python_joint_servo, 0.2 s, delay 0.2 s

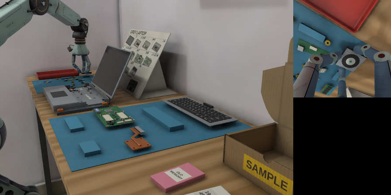R joints -41 47 60 -6 68 43, 457 421 38, -4 -1 -100, 100 0 -4, 40, tips 0 -9 145, 32 18 146, -33 19 146. Torso joints 210. Base. Camera 99 -1183 345, 41 87 -28, 90 -43 -2
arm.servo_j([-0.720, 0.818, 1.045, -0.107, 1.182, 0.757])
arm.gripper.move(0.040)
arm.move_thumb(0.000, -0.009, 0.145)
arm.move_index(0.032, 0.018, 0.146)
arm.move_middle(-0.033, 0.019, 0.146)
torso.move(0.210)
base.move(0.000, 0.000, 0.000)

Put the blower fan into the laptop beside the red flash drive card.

arm.servo_j([-0.682, 0.657, 1.291, -0.110, 1.084, 0.729])
arm.gripper.move(0.025)
arm.move_thumb(0.000, -0.004, 0.143)
arm.move_index(0.019, 0.013, 0.143)
arm.move_middle(-0.021, 0.015, 0.143)
